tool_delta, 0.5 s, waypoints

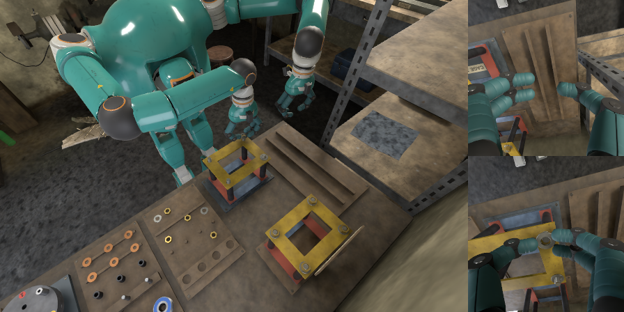R 6 565 505, 0 100 0, 88 0 47, 17, tips 0 -19 130, 12 15 131, -12 15 131. L 177 528 572, 0 100 -1, 92 0 39, 27, tips 0 23 129, 12 -22 130, -12 -22 130. Base. Camera 705, -4 80 60, 100 5 0

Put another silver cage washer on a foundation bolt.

R500500514500500500505t500497500i500503500m500503500 L500500500t500500501i500500500m500500500
